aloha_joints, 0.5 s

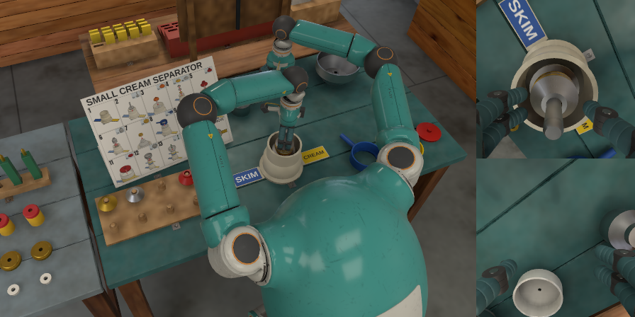R joints 116 62 -80 74 101 -92 -12, 610 -235 124, 0 0 -100, 63 77 -1, 80, tips 0 -49 145, 12 48 146, -12 48 147. L joints 140 25 -89 90 -65 78 50, 396 -122 142, 0 0 -100, 76 -65 0, 57, tips 0 37 145, 12 -37 147, -12 -37 147. Torso joints 393. Base. Camera -264 448 1174, 51 -31 -80, -50 -87 2
[2.442, 0.436, -1.556, 1.573, -1.130, 1.366, 0.879, 0.45, 0.000, 0.037, 0.145, 0.012, -0.037, 0.147, -0.012, -0.037, 0.147, 2.029, 1.074, -1.400, 1.292, 1.755, -1.601, -0.218, 0.63, 0.000, -0.049, 0.145, 0.012, 0.048, 0.146, -0.012, 0.048, 0.147, 0.393, 0.000, 0.000, 0.000]

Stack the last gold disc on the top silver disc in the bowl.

[2.467, 0.621, -1.504, 1.661, -1.085, 1.460, 0.817, 0.46, 0.000, 0.037, 0.145, 0.012, -0.037, 0.147, -0.012, -0.037, 0.147, 2.029, 1.073, -1.400, 1.292, 1.755, -1.601, -0.218, 0.64, 0.000, -0.049, 0.145, 0.012, 0.048, 0.146, -0.012, 0.048, 0.147, 0.393, 0.000, 0.000, 0.000]
